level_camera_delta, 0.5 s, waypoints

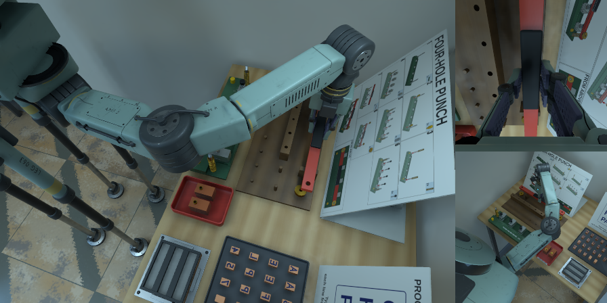R 200 604 434, 0 100 0, 95 0 -31, 26. Base. Camera 687, -6 85 52, 100 7 0

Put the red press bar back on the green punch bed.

R435443523500500500484 B500500500
